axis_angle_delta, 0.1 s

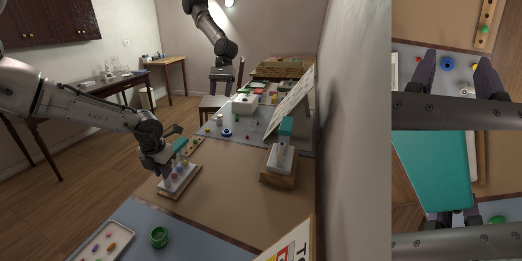R -46 -149 88, 0 18 -98, 100 2 0, 17. L -8 212 228, 1 -43 -90, -100 -2 0, 54. Base. Camera 295 -486 470, -47 75 -47, 87 49 -8

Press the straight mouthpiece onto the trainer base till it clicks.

right position: 0.0 -0.2 -1.5; rotation: -1.00 0.09 0.00 0.6; gripper: 1.2
left position: 0.0 0.0 0.0
base: 0.0 0.0 0.0
